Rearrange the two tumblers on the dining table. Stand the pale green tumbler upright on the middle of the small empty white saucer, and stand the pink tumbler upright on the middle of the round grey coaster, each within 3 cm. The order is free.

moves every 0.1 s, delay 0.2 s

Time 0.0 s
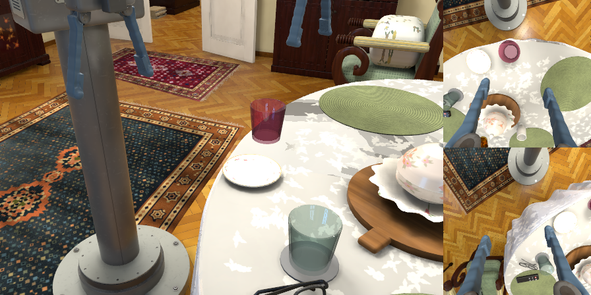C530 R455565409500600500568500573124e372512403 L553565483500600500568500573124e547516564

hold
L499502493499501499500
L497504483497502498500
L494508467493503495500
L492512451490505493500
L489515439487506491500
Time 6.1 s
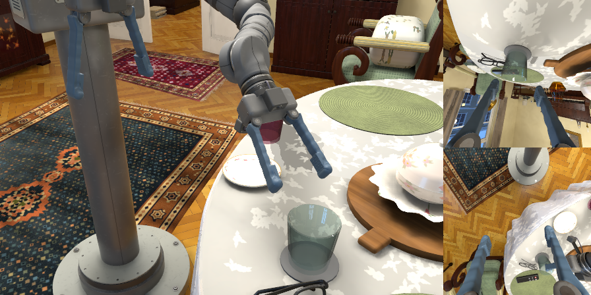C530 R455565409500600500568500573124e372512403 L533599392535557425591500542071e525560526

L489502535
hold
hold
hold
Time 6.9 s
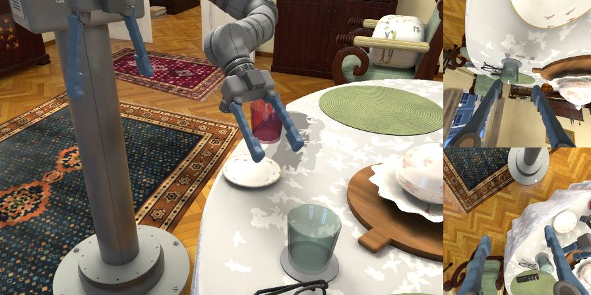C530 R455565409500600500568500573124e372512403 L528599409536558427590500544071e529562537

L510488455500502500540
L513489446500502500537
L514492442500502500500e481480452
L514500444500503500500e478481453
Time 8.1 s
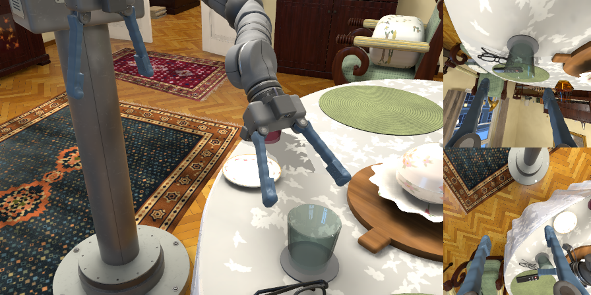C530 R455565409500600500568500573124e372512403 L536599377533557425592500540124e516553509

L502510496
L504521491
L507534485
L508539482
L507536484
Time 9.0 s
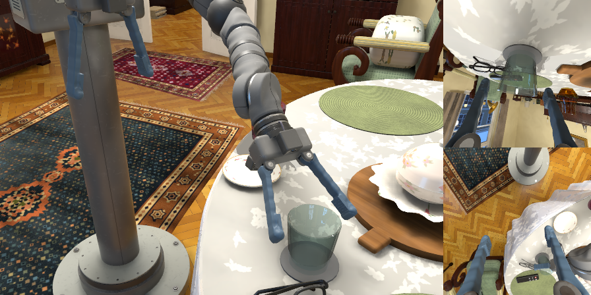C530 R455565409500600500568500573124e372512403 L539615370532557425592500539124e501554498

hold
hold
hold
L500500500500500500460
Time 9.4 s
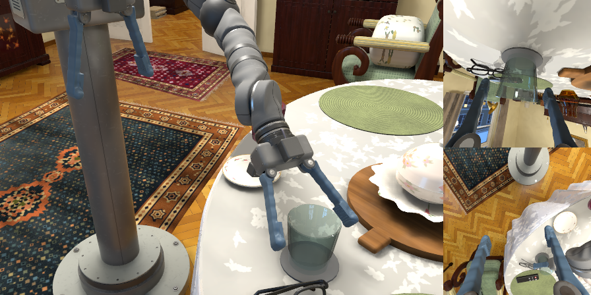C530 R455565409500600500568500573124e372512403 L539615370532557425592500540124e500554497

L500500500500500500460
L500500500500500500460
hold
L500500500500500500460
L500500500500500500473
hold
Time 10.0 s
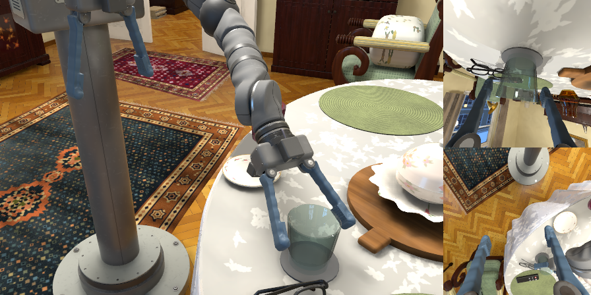C530 R455565409500600500568500573124e372512403 L539615370532557425592500540086e500554497

hold
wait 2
L500492501
L499484502
L497472511
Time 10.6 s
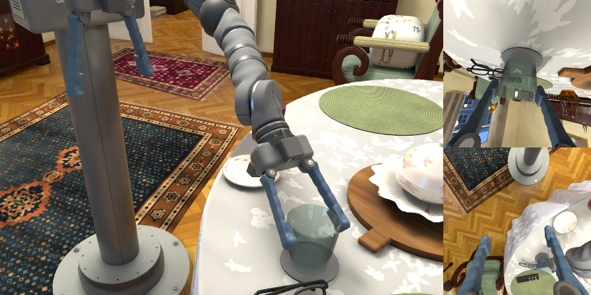C530 R455565409500600500568500573124e372512403 L539615370532557425592500540085e501554497

L493464522500500500500e544499535
L489465539500499500500
L485470553500498500500
L482480563500498500500
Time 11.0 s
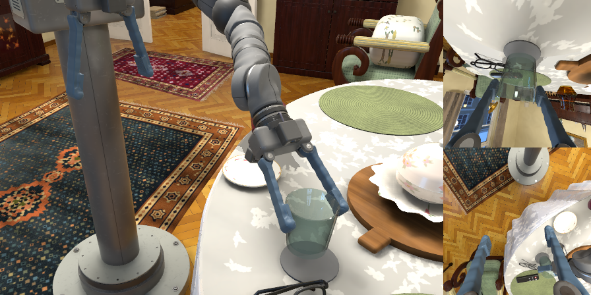C530 R455565409500600500568500573124e372512403 L537605375533558425592500540085e512554507

L481487567500498500500
L481493569500498500500e529516560
L480497569500498500500e524514558
L480499569500498500500e519512556
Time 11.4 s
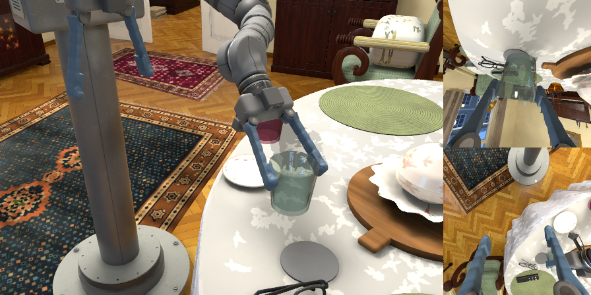C530 R455565409500600500568500573124e372512403 L532600396535558426591500542085e525560526

L480501569500498500500e515512555
L480504569500497500500e511512554
L481507568e508511553
L482513562500498500500e504511549
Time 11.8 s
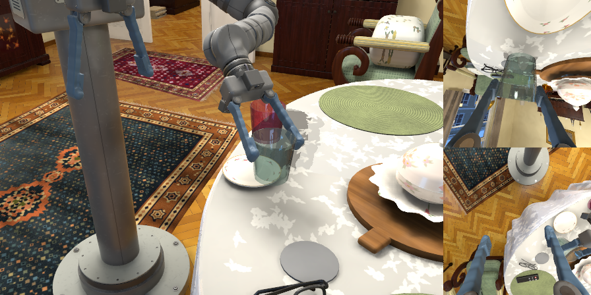C530 R455565409500600500568500573124e372512403 L525601421537557427589500545085e531564544

L485517553500498500500e501511542
L489521538
L493520523
L497515511
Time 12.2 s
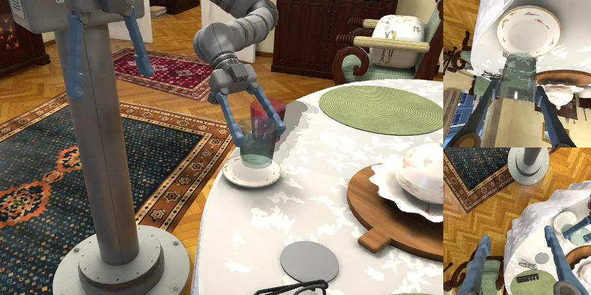C530 R455565409500600500568500573124e372512403 L520606437539557427588500547085e532568558

hold
hold
hold
hold
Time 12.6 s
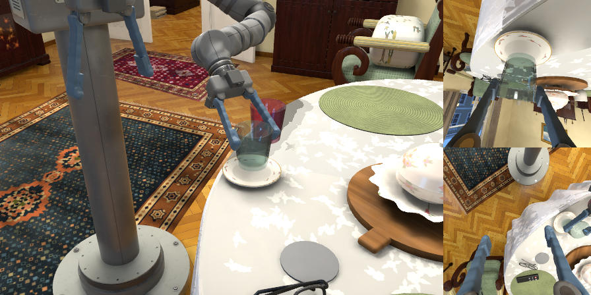C530 R455565409500600500568500573124e372512403 L520609438539557428588500547085e531569561

L499504500
L498509499
L498514499
L498515500
L499513501
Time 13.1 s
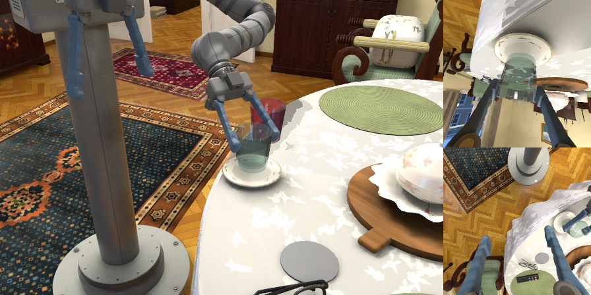C530 R455565409500600500568500573124e372512403 L520611438539557428588500547085e530570561

L500510501
L500506500
hold
hold
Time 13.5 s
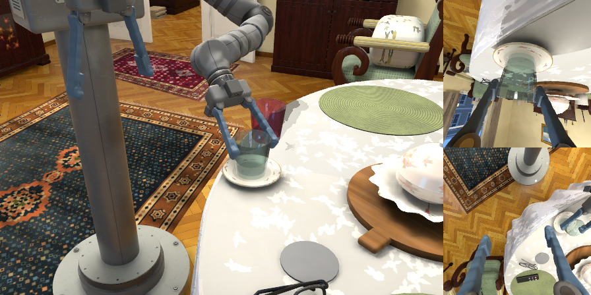C530 R455565409500600500568500573124e372512403 L519614438539557427588500547085e529572561

hold
L500502500501500500539
hold
hold
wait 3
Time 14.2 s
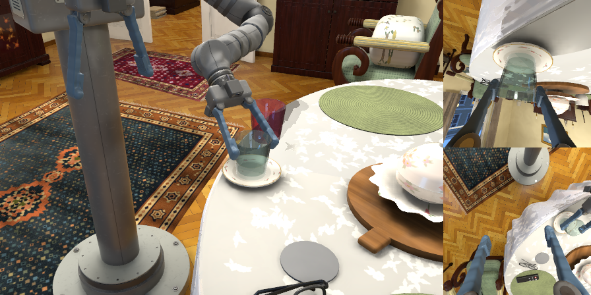C530 R455565409500600500568500573124e372512403 L519615438538558428588500547117e529572561

hold
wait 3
L498489503
L497477506e506491502
L495458510e510485504
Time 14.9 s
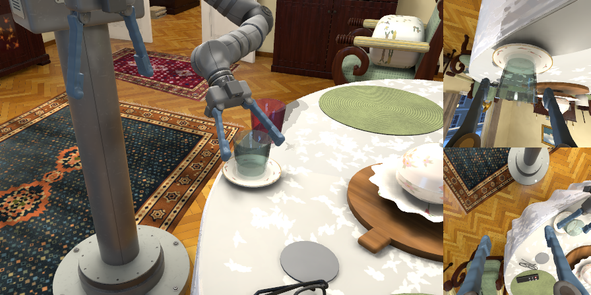C530 R455565409500600500568500573124e372512403 L519614439538558428588500547124e529572561

L495446516e513480506
L499444528e516476519
L507450542500499500500e517472534
L515464555e516468553
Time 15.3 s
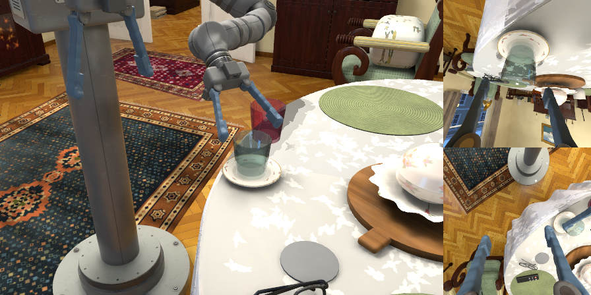C530 R455565409500600500568500573124e372512403 L518600443538558428588500547124e533566563

L520477563e513464567
L524491567e507460577
L526501568e501457580
L525512564e495457575
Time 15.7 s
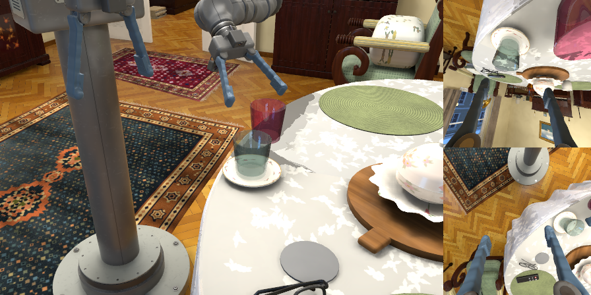C530 R455565409500600500568500573124e372512403 L525590464539558428588500547124e538555582

L523519557e491460565
L517523542500500500500e491472545
L511523527e493484527
L506516514
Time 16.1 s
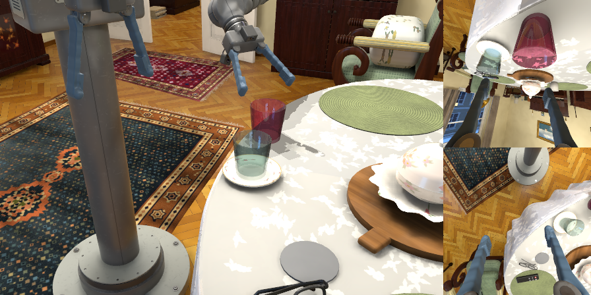C530 R455565409500600500568500573124e372512403 L532595480539557428588500547124e536543604

L503509506
L501503502
hold
hold
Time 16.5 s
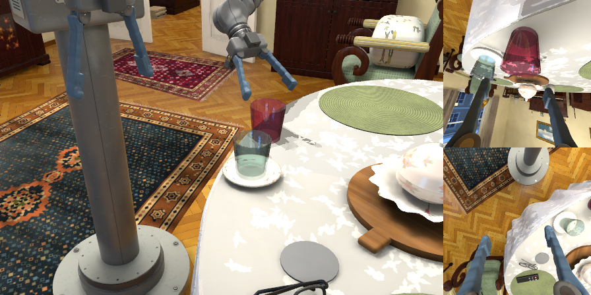C530 R455565409500600500568500573124e372512403 L533599484539557428588500547124e535541607

hold
L500510499
L501520499
L501533499
L501538500
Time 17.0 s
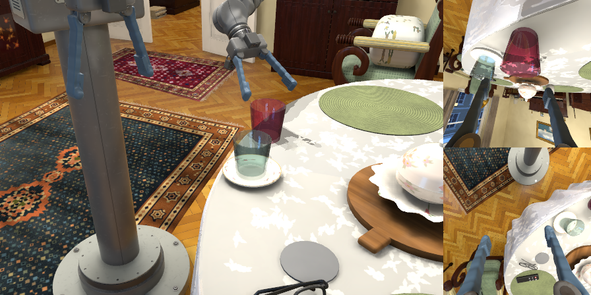C530 R455565409500600500568500573124e372512403 L533600484539557428588500548124e535542607

L500536500
L500528501
L500517500
hold
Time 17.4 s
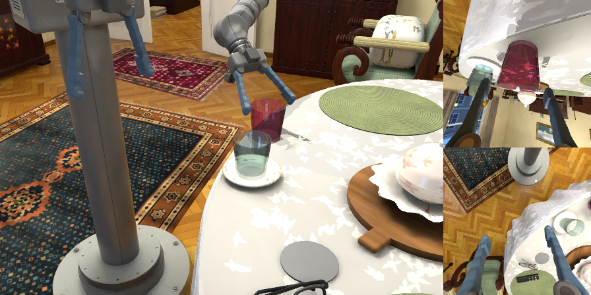C530 R455565409500600500568500573124e372512403 L533611484539557428588500548124e534548605

hold
hold
hold
L500500500499500500460
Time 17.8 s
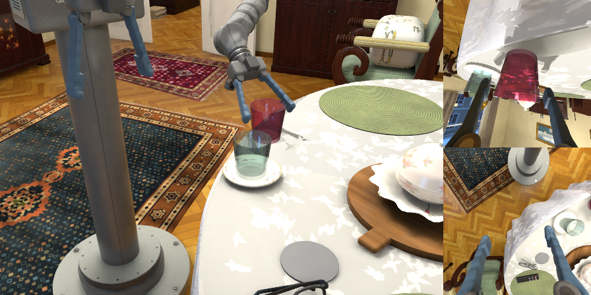C530 R455565409500600500568500573124e372512403 L533614484539557428588500548124e533549605

L500500500499500500460
L500500501500500500460
hold
L500499500500500500461
hold
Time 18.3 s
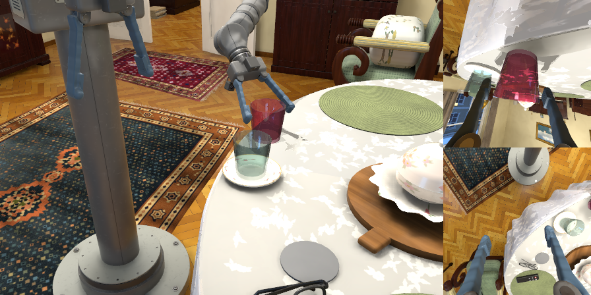C530 R455565409500600500568500573124e372512403 L533614484539557428588500547096e533549605

hold
hold
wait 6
L501491499
L502482497
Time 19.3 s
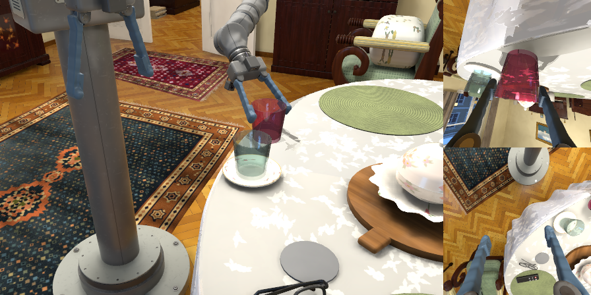C530 R455565409500600500568500573124e372512403 L533614484539557428588500548094e533549605

L507471488
L513465478
L520466462e511499474
L525472450500501500500e513505463
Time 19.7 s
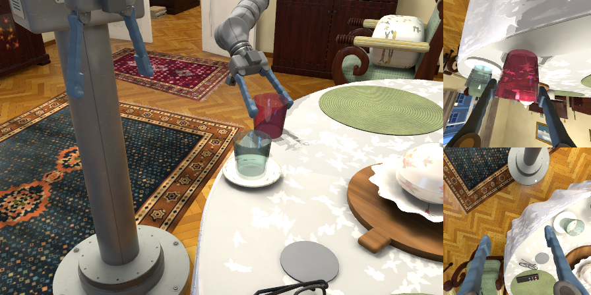C530 R455565409500600500568500573124e372512403 L535607481539557428588500548094e535547604

L527480441
L527487436500502500500
L525493434
L522496432
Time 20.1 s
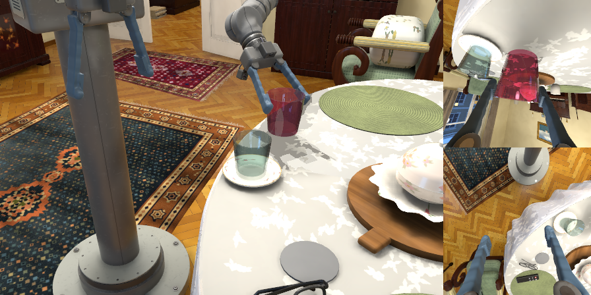C530 R455565409500600500568500573124e372512403 L543600463538557428588500547094e538550591

L519498431499501500500e503513438
L515499430499502500500
L512499430
L508500430500502500500
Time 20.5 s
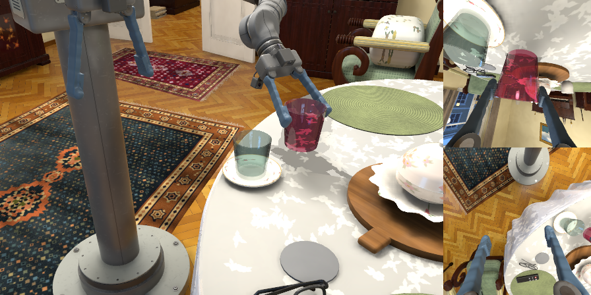C530 R455565409500600500568500573124e372512403 L550599439536557427589501545094e539555571

L504499429
L500500429500501499500
L496500428500501499500
L493500429e478496430
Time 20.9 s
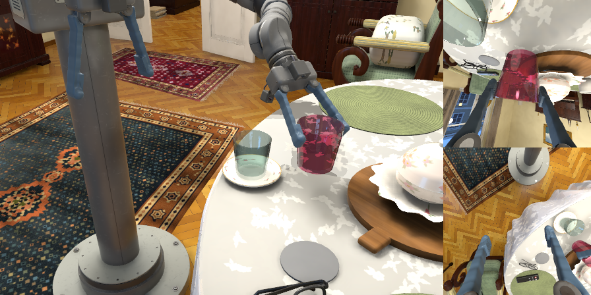C530 R455565409500600500568500573124e372512403 L552599416535557426590500543094e536557550

L489501430500502500500
L486501430
L482504431500502500500
L479507433
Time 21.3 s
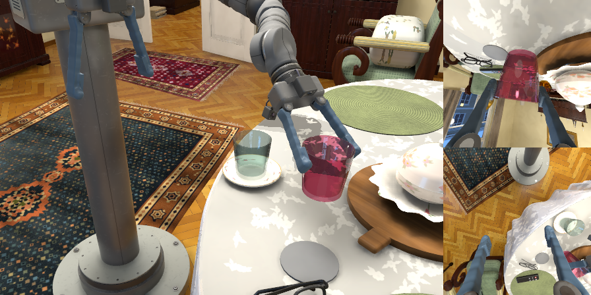C530 R455565409500600500568500573124e372512403 L549599396534557425591500542094e529555528

L478512439500501500500
L480517447500501500500
L485520462
L490520477
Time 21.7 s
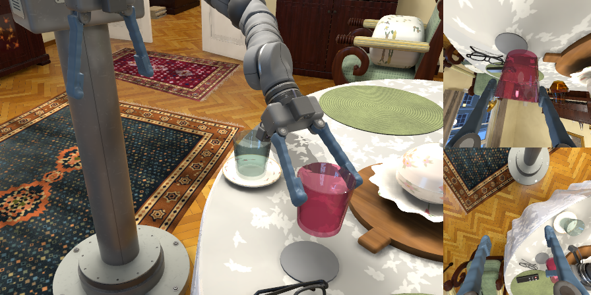C530 R455565409500600500568500573124e372512403 L542603373532557425592501540094e513552506

L494515490500500499500
hold
hold
hold
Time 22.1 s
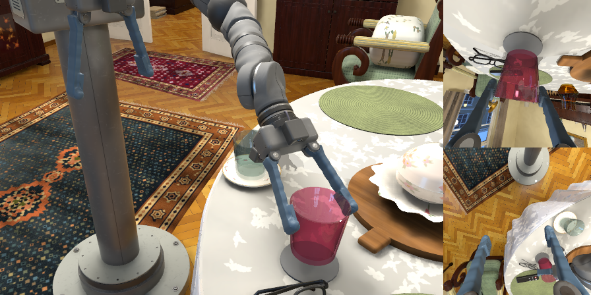C530 R455565409500600500568500573124e372512403 L540607369533557425592500540094e504552499

hold
L500500500
hold
L500502500
L499507501
L498512502
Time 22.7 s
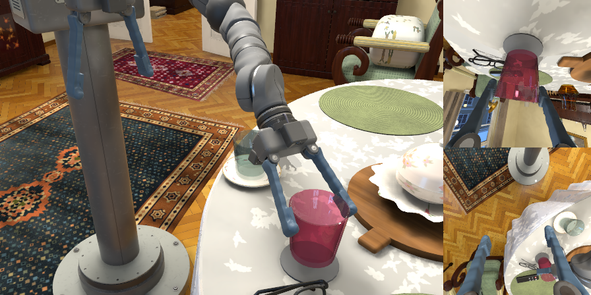C530 R455565409500600500568500573124e372512403 L540608369533557425592500540094e504552499

L498515502
L499513501
L500511500
L500507500
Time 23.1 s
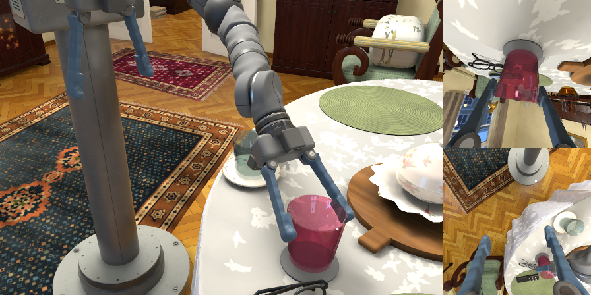C530 R455565409500600500568500573124e372512403 L539612370533557425592500540094e502554498

hold
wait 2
L500502500500500501529
hold
hold
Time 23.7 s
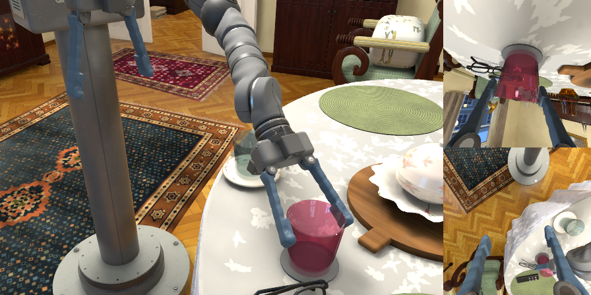C530 R455565409500600500568500573124e372512403 L539613370533557425592500540094e501554497

hold
L500501500500500500500
hold
L499495502
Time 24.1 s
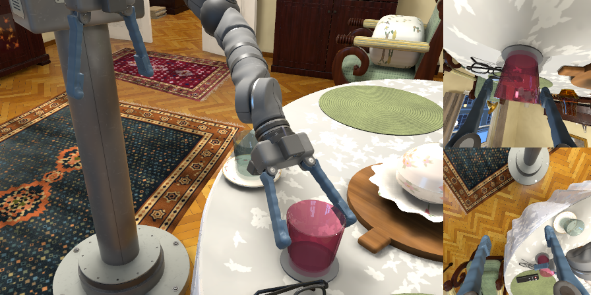C530 R455565409500600500568500573124e372512403 L539614369532557425592500540123e501554497

L498487506
L495474512e533499524
L492460519
L489449525
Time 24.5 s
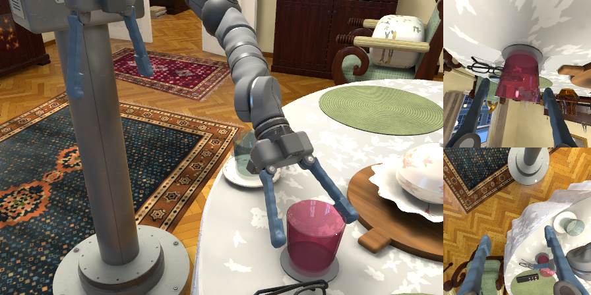C530 R455565409500600500568500573124e372512403 L539612370533557425592500540123e505555500

L488442528
L488440528e536487531
L488443527
L490451523
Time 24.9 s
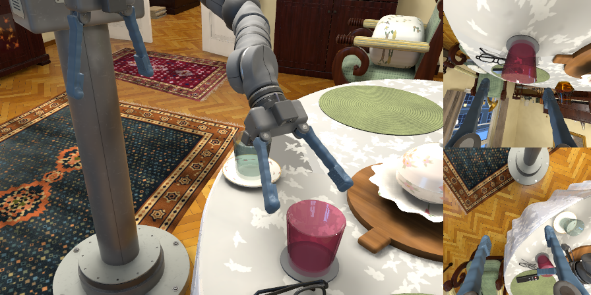C530 R455565409500600500568500573124e372512403 L535596378533557425592500540123e518553512

L492463518
L495475511
hold
hold
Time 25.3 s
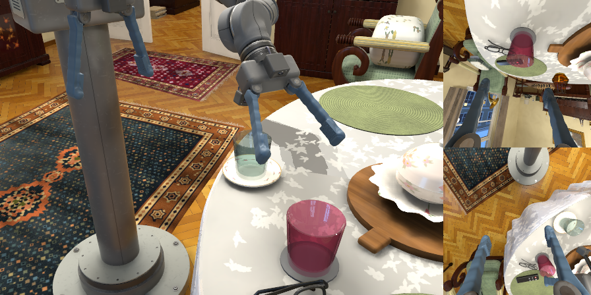C530 R455565409500600500568500573124e372512403 L532581385533557425592500540123e525549517

L500499501
hold
hold
hold
hold
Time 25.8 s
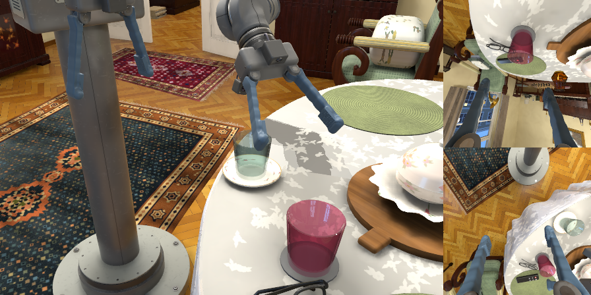C530 R455565409500600500568500573124e372512403 L532579386533557425592500540123e525548517

hold
L499501500
hold
hold
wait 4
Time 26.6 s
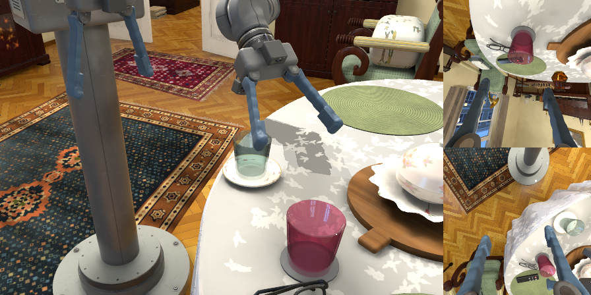C530 R455565409500600500568500573124e372512403 L532579386533557425592500540123e525548517

hold
hold
hold
hold
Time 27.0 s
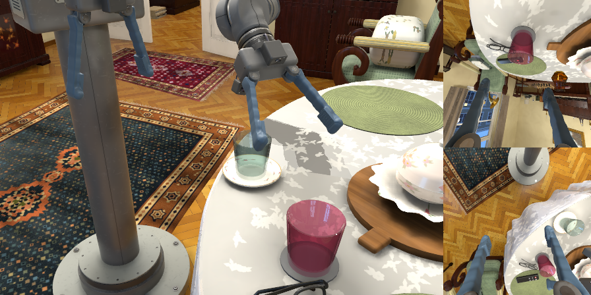C530 R455565409500600500568500573124e372512403 L532579386533557425592500540123e525548517

done
